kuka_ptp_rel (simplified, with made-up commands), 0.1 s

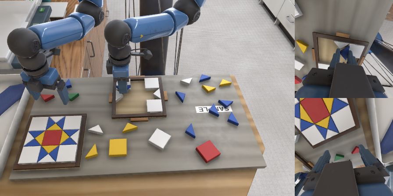R joints 21 13 99 0 -112 -10, 476 -366 78, 0 0 -100, -18 -98 0, 94. L joints -46 21 85 0 -107 -41, 415 -129 69, -1 0 -100, -100 -6 1, 26. Torso joints 759. Base. Camera 957 -54 669, -63 2 -77, 0 100 2

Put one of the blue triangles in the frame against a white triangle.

L: PTP_REL {A1 -0.01, A2 -0.06, A3 -0.49, A4 0.00, A5 0.55, A6 0.01}
L: GRIP(22.5)
